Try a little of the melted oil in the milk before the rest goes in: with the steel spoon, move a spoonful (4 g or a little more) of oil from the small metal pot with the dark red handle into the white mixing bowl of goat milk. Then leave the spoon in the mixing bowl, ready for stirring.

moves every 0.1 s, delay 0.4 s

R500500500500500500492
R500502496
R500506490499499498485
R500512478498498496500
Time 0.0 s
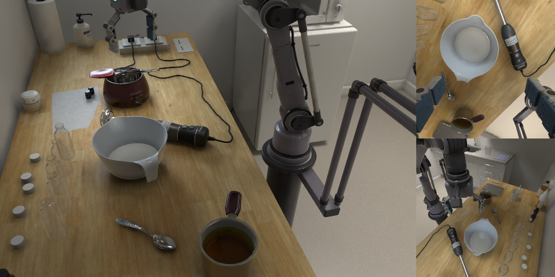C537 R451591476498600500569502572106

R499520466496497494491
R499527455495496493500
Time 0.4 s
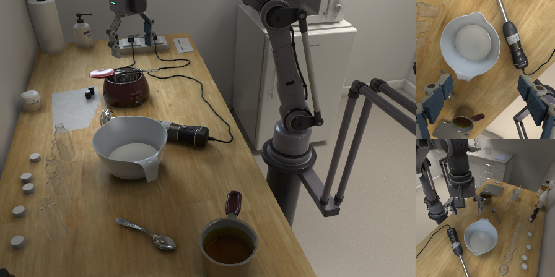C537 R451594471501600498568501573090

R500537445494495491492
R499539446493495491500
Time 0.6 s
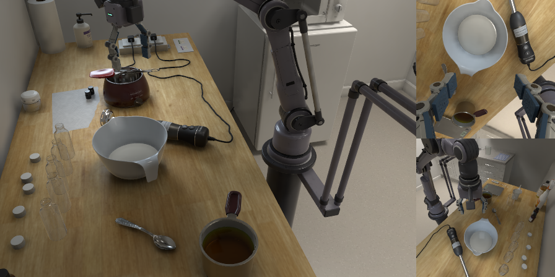C537 R451600462506600495566500575081

R499540448493496491492
R499543450494496492500
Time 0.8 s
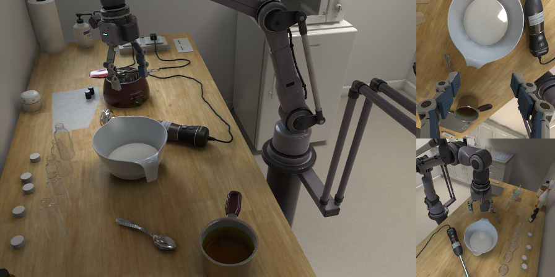C537 R450608450513599491564499577073

R499545452494497493491
R499549455494497493500
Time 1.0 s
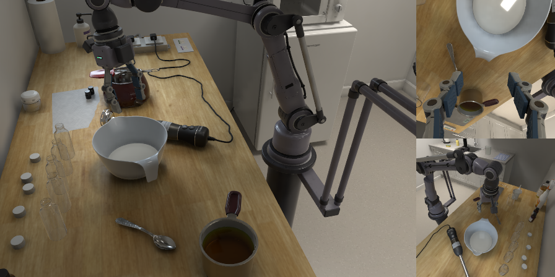C537 R450616438520597488560498580065

R499551459494497494500
R499551465495497495500
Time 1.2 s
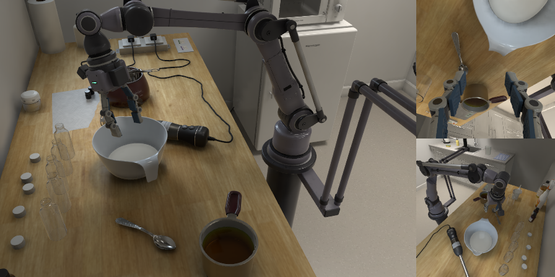C537 R450625427526595484558498582057

R499551473496498496500
R500546482498499497500
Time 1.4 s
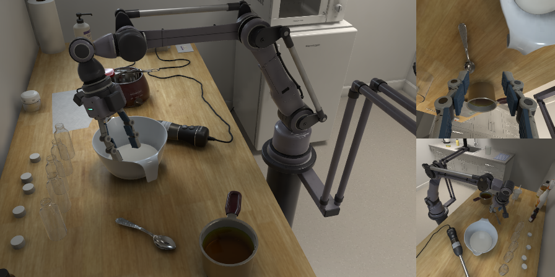C537 R450636417532593481556498583048

R500537490499499499500
R499527495499500500500
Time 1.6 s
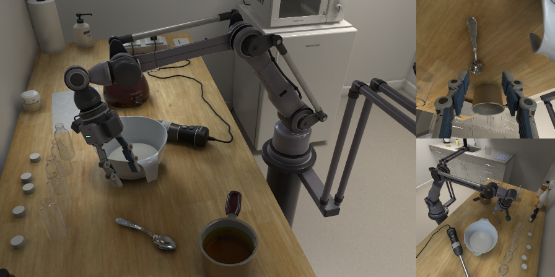C537 R450648409536591478554499584048

R499518498
R500509500500500500500
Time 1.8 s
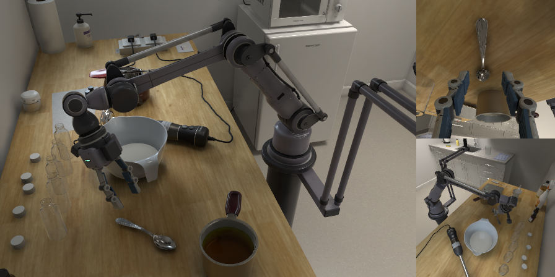C537 R450658405538589477553499585048

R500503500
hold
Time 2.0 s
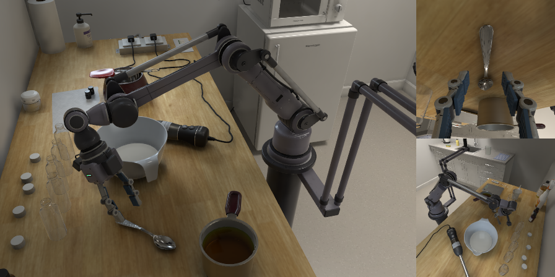C537 R450664403539589476553500585048

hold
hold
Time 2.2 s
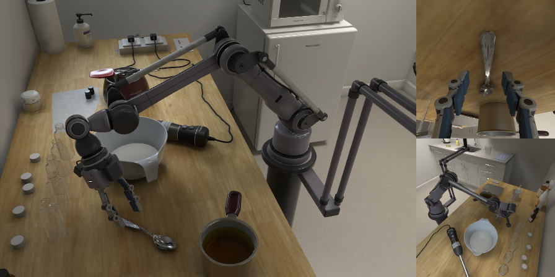C537 R450667403539589476553500585048

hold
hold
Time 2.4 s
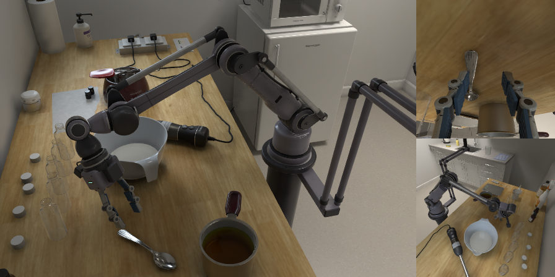C537 R450667403539589476553500585048

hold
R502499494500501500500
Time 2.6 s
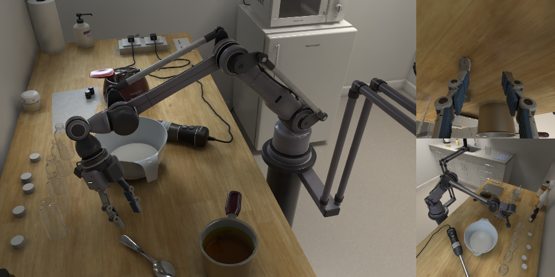C537 R450667403539589476553500585048

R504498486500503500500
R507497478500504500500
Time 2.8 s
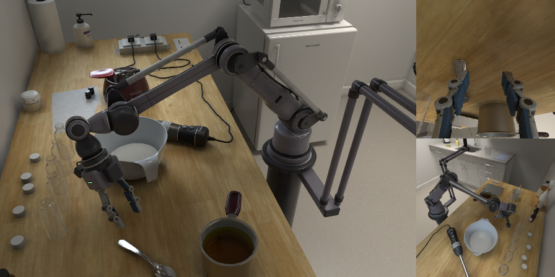C537 R450667403539589476553500585048

R509497474500505500500
R509499471500505500500
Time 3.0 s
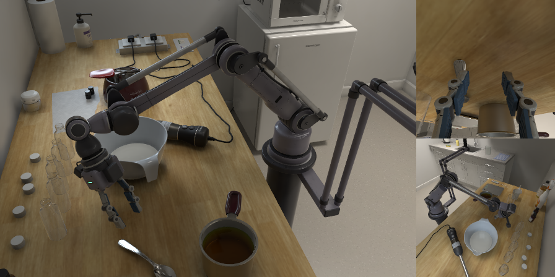C537 R450667402538589476553500585048

R508500473500505500500
R506501480500504500500
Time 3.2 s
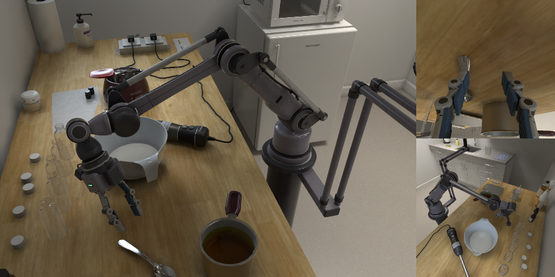C537 R452666398538589475556500583048

R504501487499503500500
R502501494
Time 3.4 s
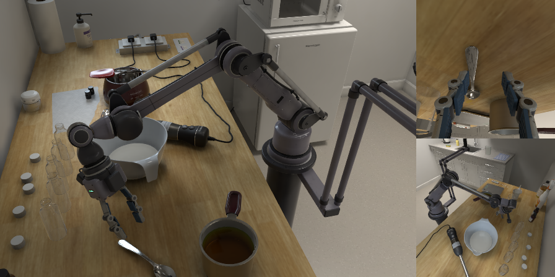C537 R454666392537589474559500581048

hold
hold
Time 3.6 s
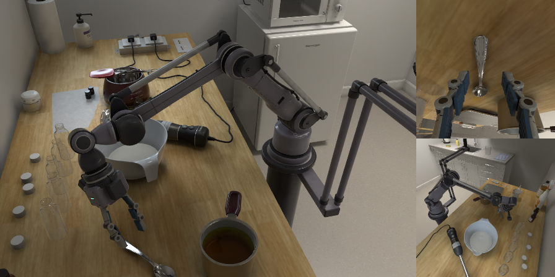C537 R455666387536589473561500579048

hold
R500501500
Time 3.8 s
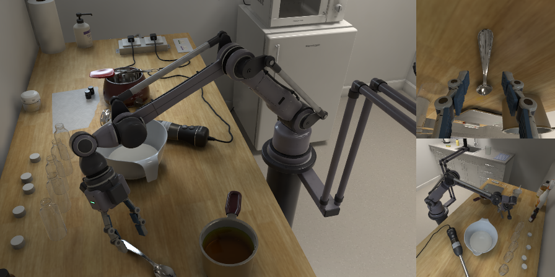C537 R456666385535589471562500578048

R500503500
R501505499
R501505499
R501505499500500500494
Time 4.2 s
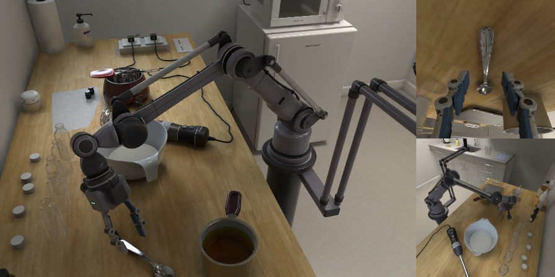C537 R456666385535589471562500578048

R500505499
R500505499500499500490
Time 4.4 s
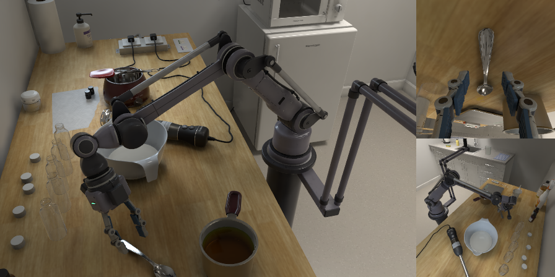C537 R456667385535589471562500578048

R501506500
R501506500501500500493
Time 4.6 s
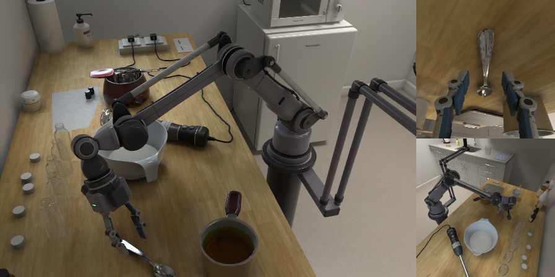C537 R456668385535589471562500578048

R500505500
R500504500500500500500
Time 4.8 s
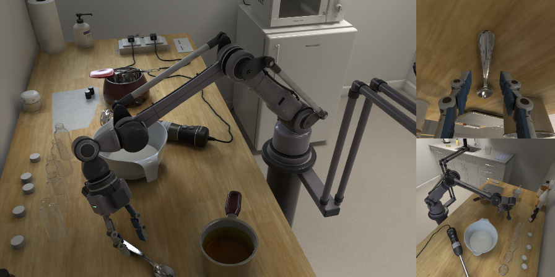C537 R456669385535589471562500578039

R500504500
R500504500
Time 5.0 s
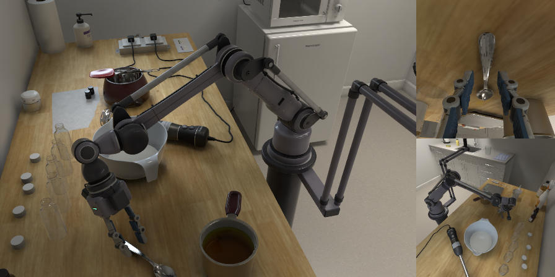C537 R456671385536589472562500579032

R500504500
R500504500
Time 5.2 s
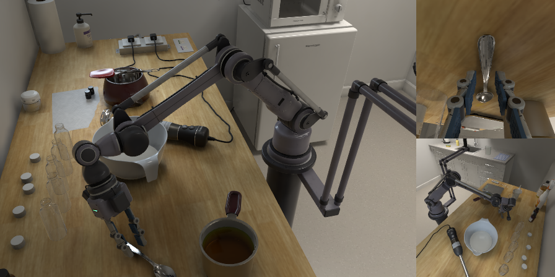C537 R456672385536589472562500578028

R500503500
R500503500
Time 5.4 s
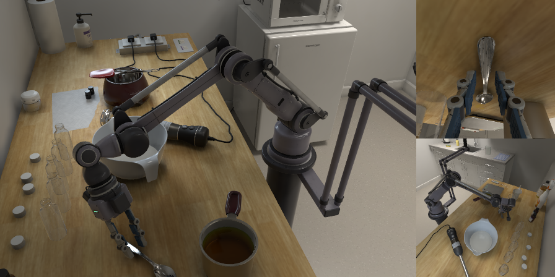C537 R456673385536589472562500578028

R500504500
R500500500
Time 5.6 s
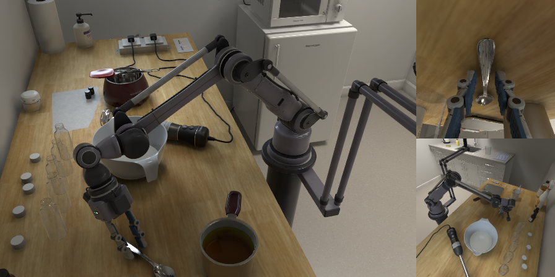C537 R456673385536589472562500578028

hold
hold
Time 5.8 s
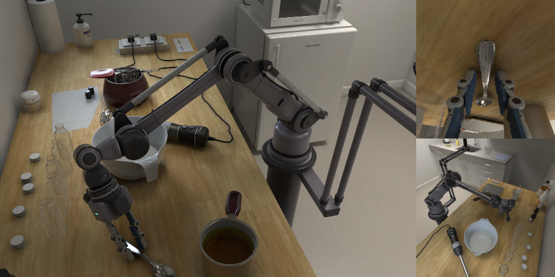C537 R456674385536589472562500578028

hold
hold
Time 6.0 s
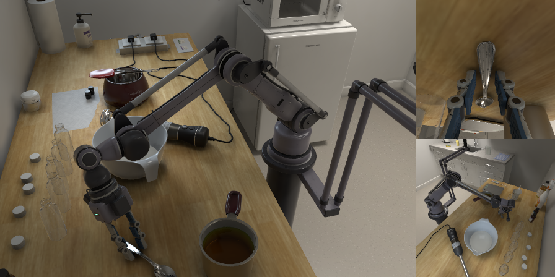C537 R456674385536589472562500578028

hold
R500500500500500500490
R500499499
R500498499500500500473
R500499500
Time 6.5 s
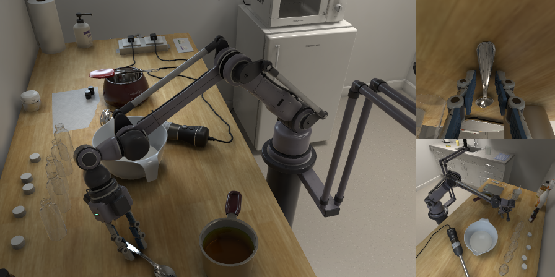C537 R456674385536589472562500578028

hold
hold
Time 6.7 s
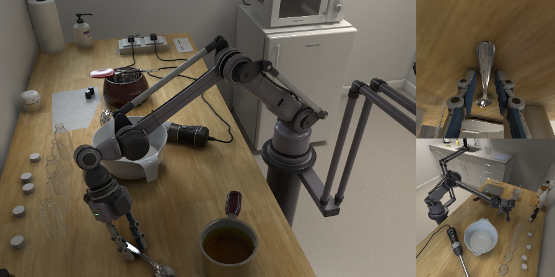C537 R456674385536589472562500578017

R500499500
R501493500
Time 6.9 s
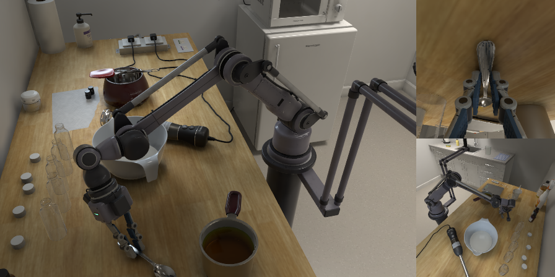C537 R456674385536589472562500579013

R502485500500501500500
R508474500502506500500
R516464501505512500500
